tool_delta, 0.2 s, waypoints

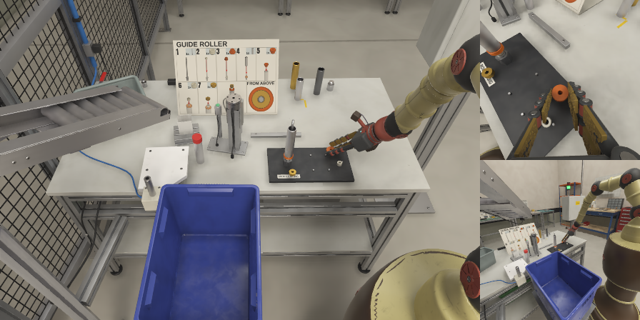R 333 932 862, -49 79 37, 62 2 79, 32. Base. Camera 976, -1 75 66, 100 1 0

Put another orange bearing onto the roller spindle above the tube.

R509499489500500500468 B500500500
